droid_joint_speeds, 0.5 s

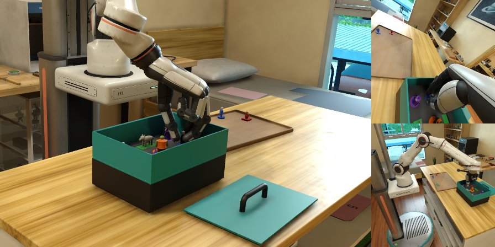R joints 37 41 80 -114 -78 92, 641 -253 957, 2 4 -100, 62 79 4, 3, tips 22 53 177, 34 79 179, 8 76 178, -14 60 83, -31 58 75. Torso joints 559. Base. Camera 1324 -1031 1314, -62 72 -31, 74 67 6

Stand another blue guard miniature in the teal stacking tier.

[0.00, 0.00, 0.00, 0.00, 0.00, 0.00, 0.84, 0.000, -0.019, -0.001, 0.000, 0.022, -0.001, 0.000, 0.027, 0.000, 0.000, 0.000, 0.009, -0.001, -0.001, 0.006, 0.000, 0.000, 0.000, 0.000]
